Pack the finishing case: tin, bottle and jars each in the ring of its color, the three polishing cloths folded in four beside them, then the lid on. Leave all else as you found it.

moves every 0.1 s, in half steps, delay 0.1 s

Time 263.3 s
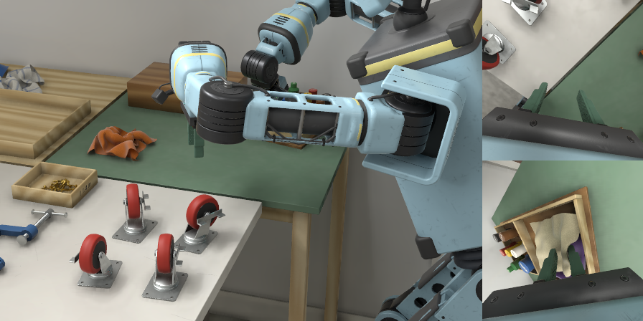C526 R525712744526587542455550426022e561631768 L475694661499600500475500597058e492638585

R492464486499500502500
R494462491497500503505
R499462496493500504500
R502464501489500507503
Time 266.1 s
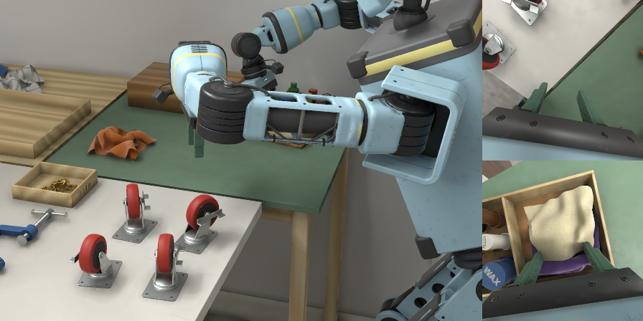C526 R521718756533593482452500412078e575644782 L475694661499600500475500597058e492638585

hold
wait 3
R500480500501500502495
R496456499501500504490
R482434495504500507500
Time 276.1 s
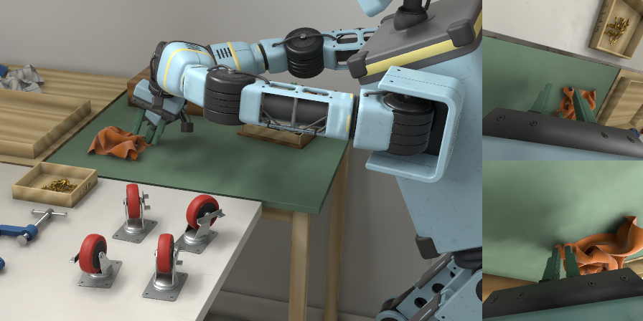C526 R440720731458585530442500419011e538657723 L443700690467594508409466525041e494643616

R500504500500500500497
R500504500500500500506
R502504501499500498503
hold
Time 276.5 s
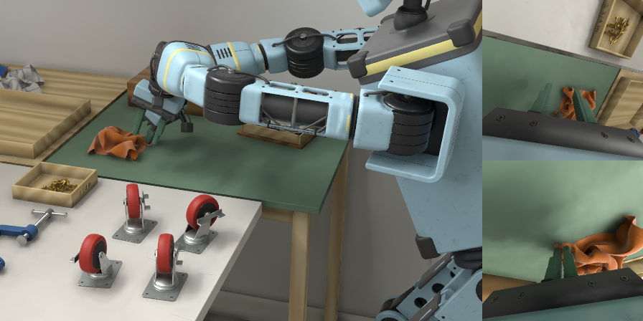C526 R440720731458585530442500419006e538657723 L443700690467594508409466525041e494643616

R501504502500500500497
hold
R500504500500500500497
R500504500499500498505
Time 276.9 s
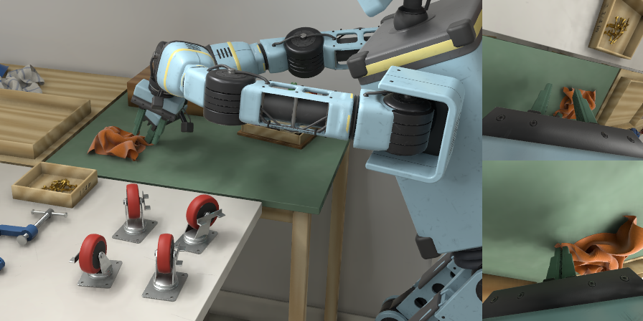C526 R441720731458585530442500419002e538656723 L443700690467594508409466525041e494643616

R500504500499500498495
hold
hold
hold
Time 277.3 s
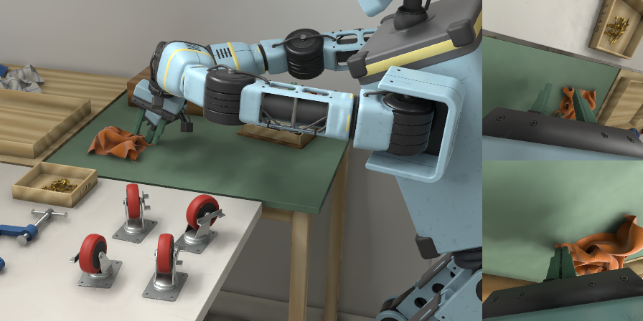C526 R440720731458586530442500419002e538657722 L443700690467594508409466525041e494643616

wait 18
R510494499
R522486498497500497500
R539478500494502493500
R551478497494502491500
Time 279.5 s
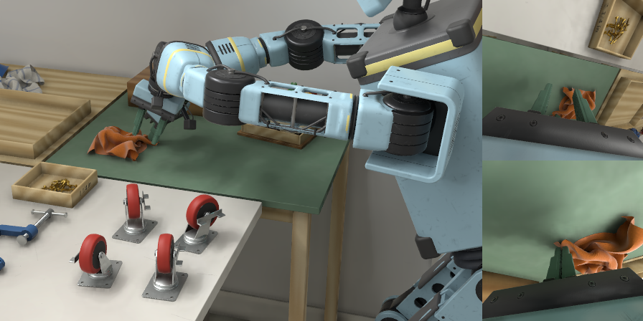C526 R444718731460587529441500419002e539653728 L443700690467594508409466525041e494643616

R559484496494504491500
R561494496491508490500e518462551
R561498496491508490500
R561498496493508489500
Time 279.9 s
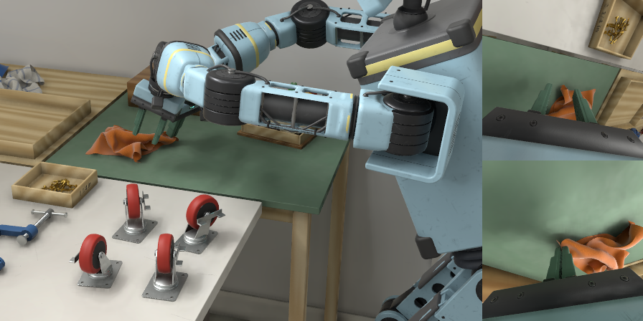C526 R456715730466590526438499422002e543644742 L443700690467594508409466525041e494643616

R561498496493508489500
R561498496492508492500
R561498496492508492500e520478534
R561498496493508489500
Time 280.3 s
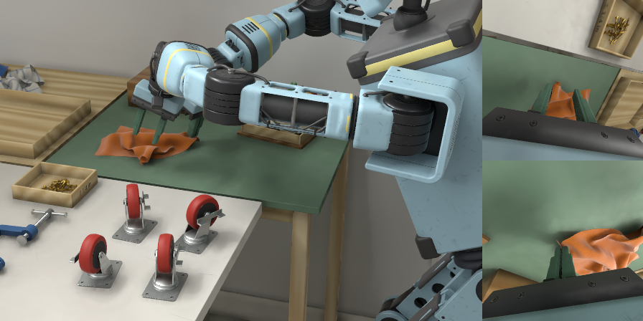C526 R470715729473594522433499426002e547639751 L443700690467594508409466525041e494643616

R561498496493508489500
R561498496492508492500
R561498496492508492500
R559498496493506489500e521484525
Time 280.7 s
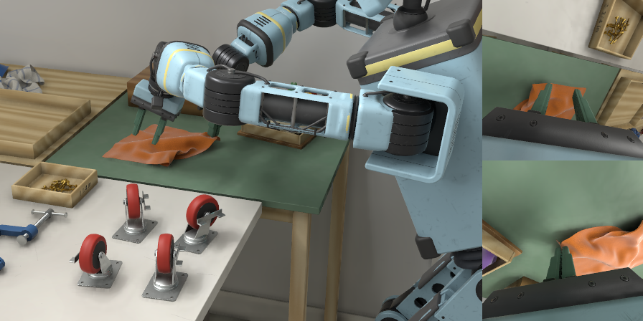C526 R483714728480596518429499430002e553635759 L443700690467594508409466525041e494643616

R546498496495506491500e517486518
R530498496496504495500
R514500498498502499500
hold
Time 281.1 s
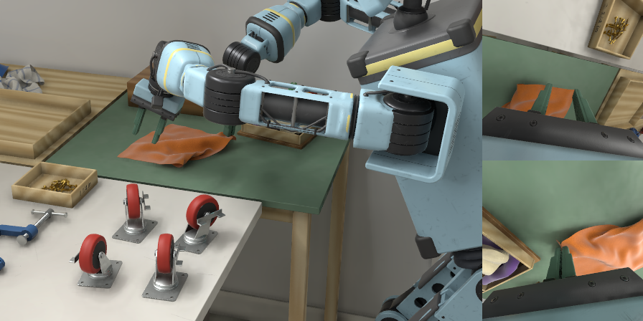C526 R492714727486598516426500432002e556633763 L443700690467594508409466525041e494643616

hold
hold
hold
R508500492502502499500 L508500498499502496505
R518502481502502501500 L515502496498506492507
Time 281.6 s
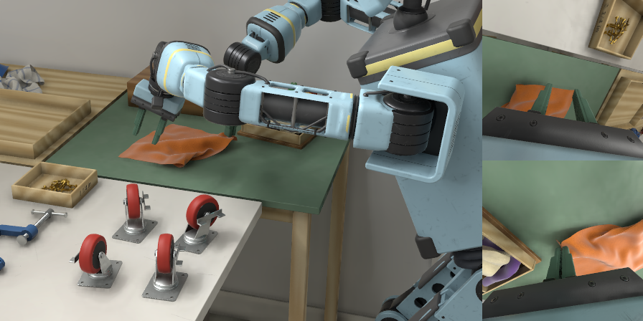C526 R493714727486598515426500433002e557633764 L443700690467594508409466525041e494643616

R525502470503504503500 L523504492497508490500
R530504465503506503500 L528504490495510489505
R532504464505506503500 L532504489494510485500
R534504464505506503500e492488486 L532504489494512485505
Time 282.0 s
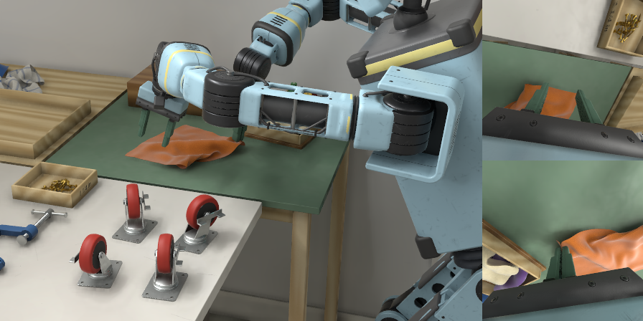C526 R499715720484597518424500435002e556632762 L449701688475597507409474532053e493643614

R534504464505506503500e491484484 L532504487494512485500
R537506467505506503500 L532504489494510487505
R540508471505506505500 L532504489494510487500
R541508474507506504500 L532502489494512485505
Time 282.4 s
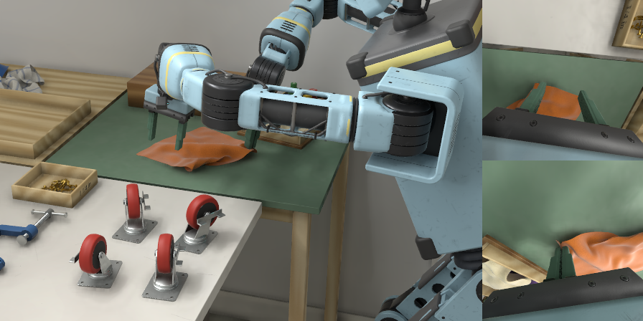C526 R506716713482596523421500439002e554630759 L456702686486599504410486541063e493644612

R544510478507506504500 L530504490494512485500
R542508480508506506500 L530504490494510487500
R533508485507506504500e490494480 L525504491495508489500e500496500
R524506489505504503500 L515502494496506493500
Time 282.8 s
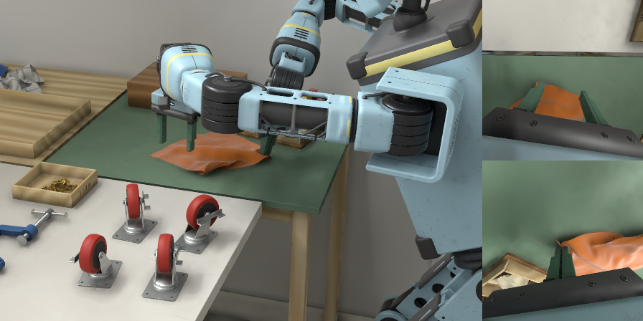C526 R515718708479593529418500442002e552629755 L463703684497600501413497548068e493645611

L507500496
R504502499 L504500499499502498505
hold
hold
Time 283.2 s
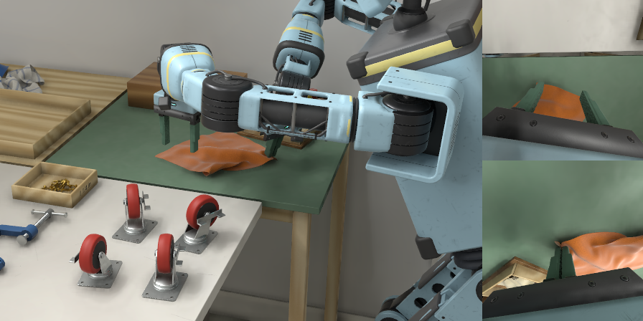C526 R518718707479593531418500443002e551629753 L464703683500600499414500551073e493645611

L500500500500500500497
hold
hold
hold
R502502499500500500520
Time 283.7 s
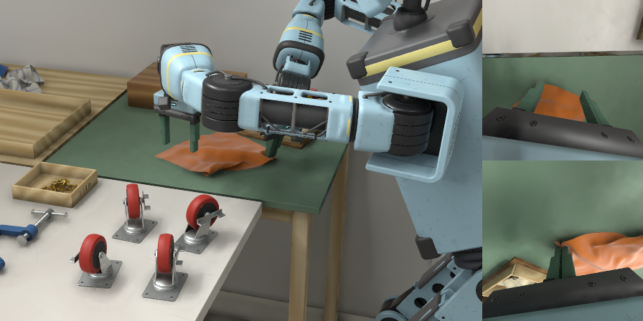C526 R518718707479593531418500443002e551629753 L464703683500600499414500551070e493645611

R502504499
R502504499
R499502498
hold
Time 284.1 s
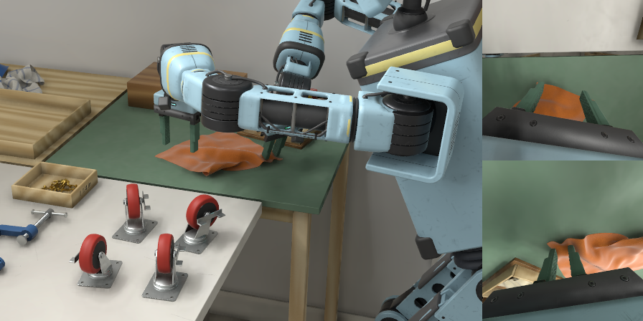C526 R518719707479593531418500443022e550629753 L464703683500600499414500551070e493645611

hold
hold
hold
R502480501497494497505 L501502502
R505464503492486494510 L501502504500502500497
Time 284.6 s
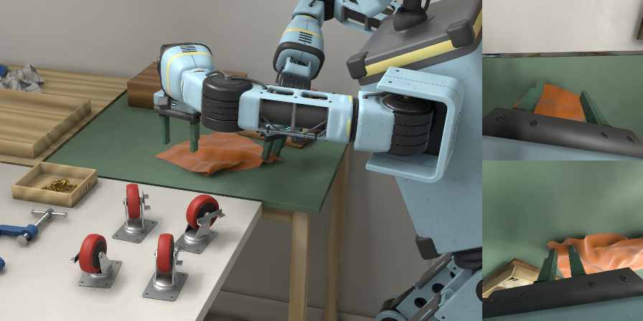C526 R518719706479593530418500443022e550629753 L464703683500600499414500551070e493645611

R502464506492478492500 L504502505500506500507
R497474511495472491504 L506504507500506500507
R493484514498468492500e520488521 L506506507500506500500
R492490515498468492503e521488523 L506506507500508500497
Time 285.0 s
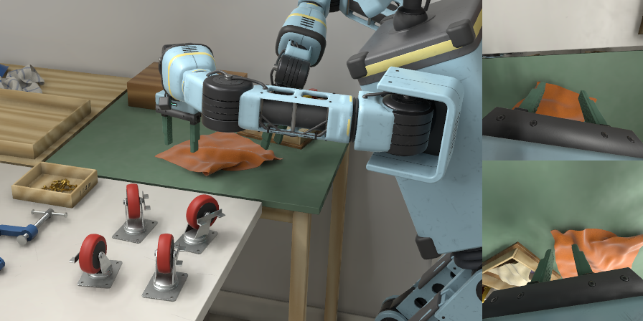C526 R518711708480595522430502429036e555625759 L465703684500600499416500554065e493645612

R492494515498468492500 L506504507500508500500
R492498517500468492503 L506504507500506500500
R492500517500468492500 L504504507500506500500
R490498515498468492503 L504504507500506500496
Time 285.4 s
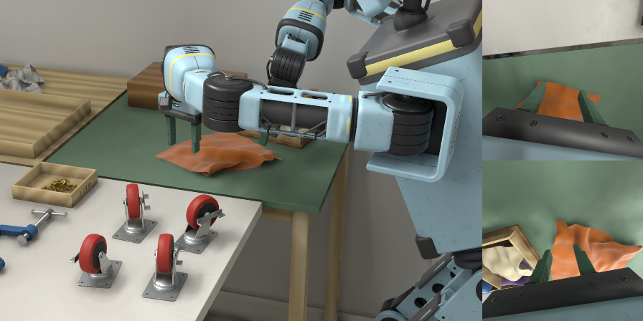C526 R516710712481597516450505413042e559624764 L466704686500600499419500558061e493645613

R490498515498468492500 L506504507500506500500
R490498515500466492504e512502515 L506504507500508500500
R490498517500466494500e511496509 L504504505500508500500
R490498517498468494503 L504504505500506500495
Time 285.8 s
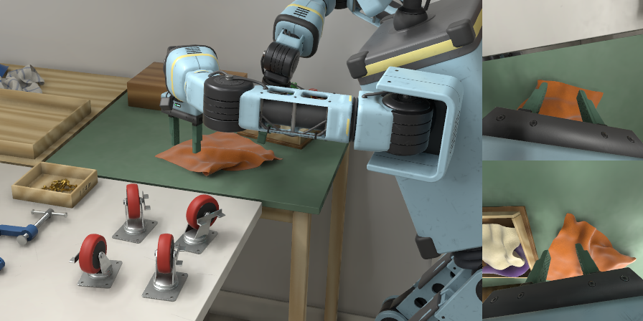C526 R514710715483598511474506404049e562625768 L468705687500600499422500563057e493646614

R492498515498468492500 L506504507500506500500
R492498517500468492503 L506502509500506500500
R492498517500468492500 L506504507500506500500
R490498517498468494503 L504506505500506500496
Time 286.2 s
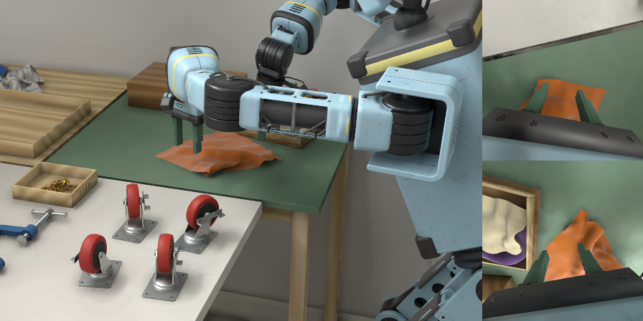C526 R512710719487599507499506400055e565626770 L469706689500600499425500566053e494646616

R490498517498468494500 L504506507500508500500
R492500515500468492503 L506506507500508500500
R492500515500466492500e500504500 L506506507500506500500
R492498517500466492503e503502503 L506508507500506500496
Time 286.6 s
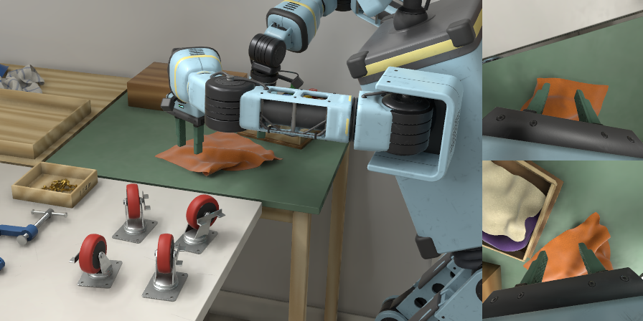C526 R510709722492600503524505403061e566628772 L470707690500600499429500570049e494647617

R491498519498468494500e501504504 L506512507500506500500
R492500517498468494504 L504516505500506500500
R492502517500468492500 L501516504
R492510517500470492500 L502518501
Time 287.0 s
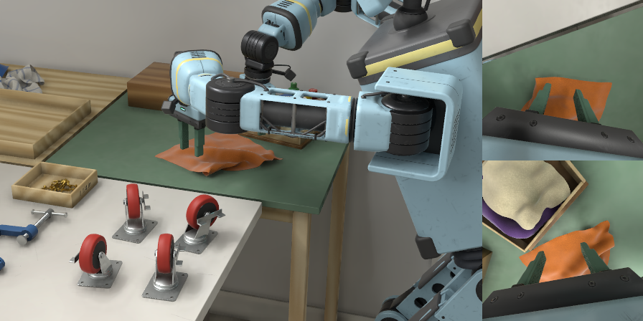C526 R508709726497600500548502412068e566629773 L471710691500600499432500573045e494649618

R494522510499478496500 L500514500
R497528505499490498500 L500510500
R499520502
L500502500
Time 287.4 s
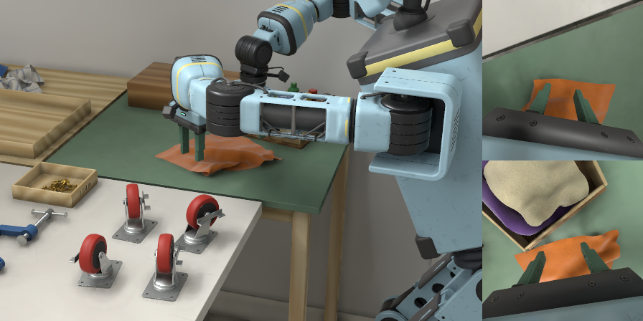C526 R507714729500600500559500419068e565633773 L471713691500600499432500573045e494650618

hold
hold
R500506500500498500500 L500506500
R500512500 L500514500
R502520499 L500522500
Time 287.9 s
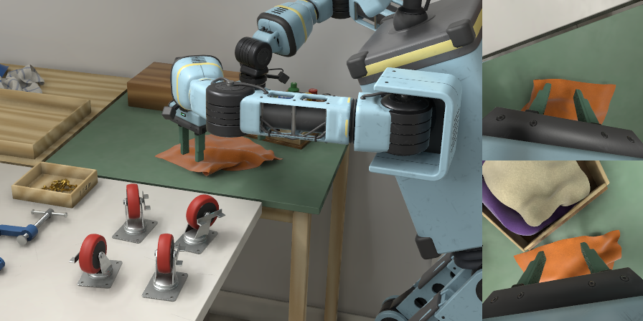C526 R507715728500600500560500420068e565634773 L471714691500600499432500573045e494651618

R502524499 L501526502
R500526500500498500500 L501528502
R500524500 L500528500
R501518498e495502495 L500522500
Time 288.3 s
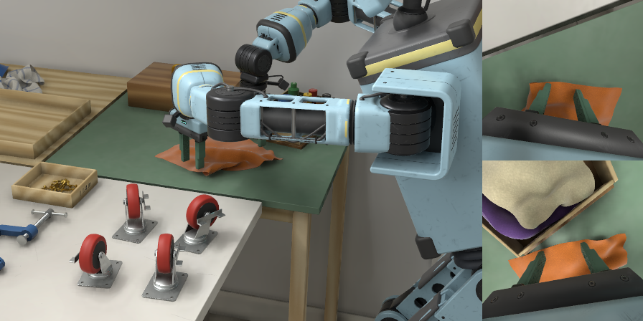C526 R507719728500600500560500420068e564637773 L471719692500600499432500573045e495654619

R499512498 L500514500
R500508500 L500510500500500500497
L500510500500500500490
hold
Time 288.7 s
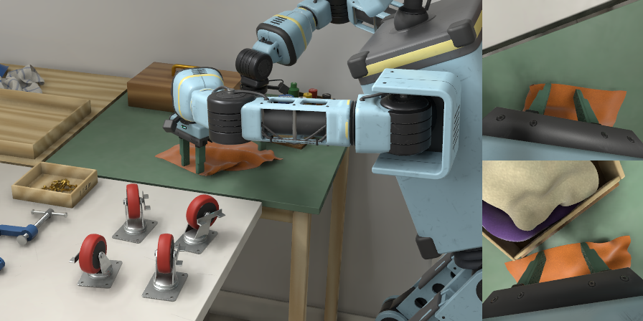C526 R508721728500600500560500420068e563637772 L471721692500600499432500573042e495655619

L498510501501500502509
hold
hold
hold
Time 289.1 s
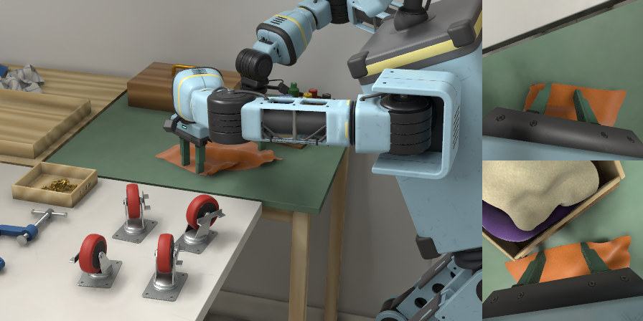C526 R508721728500600500560500420068e563637772 L471721692499600499432500573044e495655619

R500508500500500500495 L499510498500500500497
hold
hold
hold
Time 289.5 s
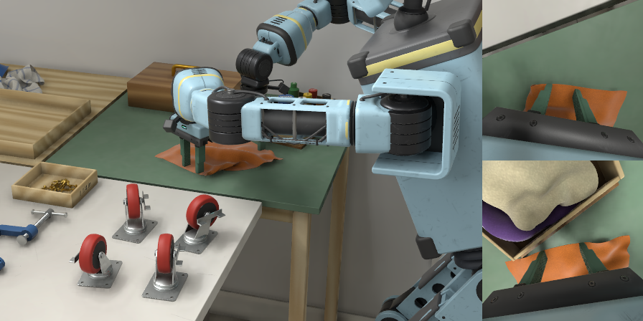C526 R508721728500600500560500420063e563637772 L471721692500600499432500573041e495655619

R501508502500500500497 L498510501501500502497
hold
L498510501
R499508502499500498495 L498510501500500500497
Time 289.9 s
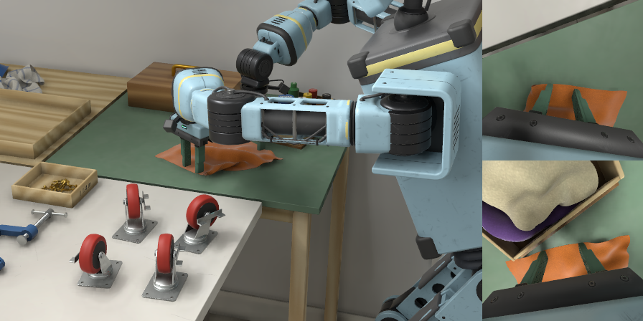C526 R508721728499600500560500420060e564637772 L471721692500600499432500573038e495655619

hold
R500508500
R500508500500500500497 L498510501501500502497
hold
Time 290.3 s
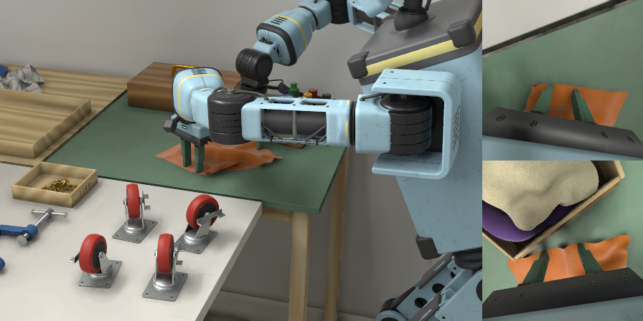C526 R508721728500600500560500420053e563637772 L471721692500600499432501573033e495655620

hold
hold
R501508502499500498496 L498510501501500502497
hold
hold
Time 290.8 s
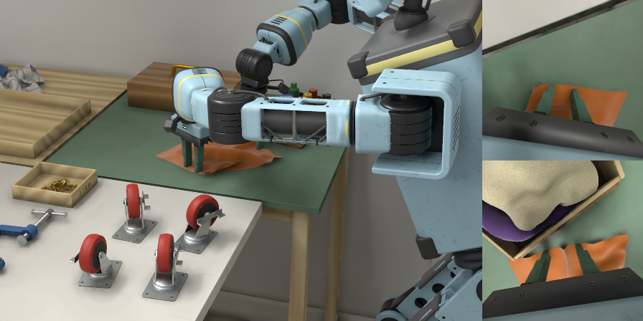C526 R508721728500600500561500420049e563637772 L471721692500600499432501573030e495655619

hold
R500508500500500500496 L498510501500500500497
hold
hold
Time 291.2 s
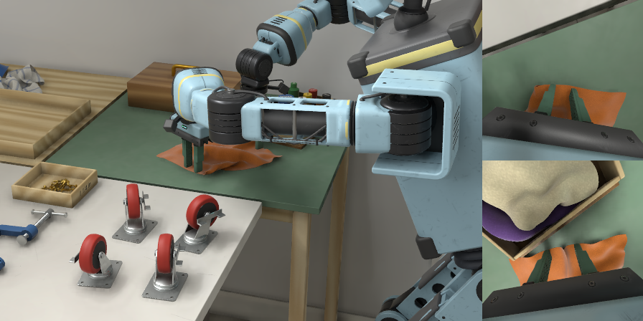C526 R508721728499600500561500420045e563637772 L471721692500600499432501573028e495655619

hold
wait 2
R501506502499500498492 L498506501501500502504e499494498
R501506502499500498490 L498500501
R500504500500500500490 L498492501
